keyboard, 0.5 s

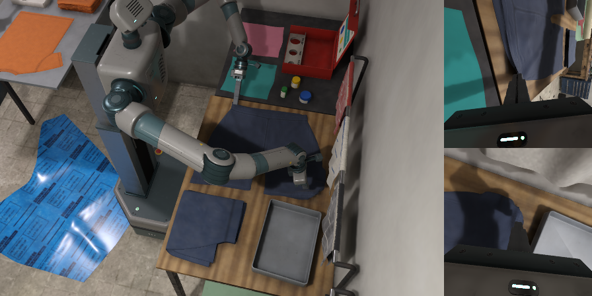R 317 1541 803, 30 95 -2, -5 0 -100, 0. L 33 1604 1312, -16 71 -69, -16 -71 -69, 2. Base. Camera 2436, -2 84 54, 100 2 0

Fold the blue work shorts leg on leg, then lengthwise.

L> a3 w1 x2 B 4 0 0.0
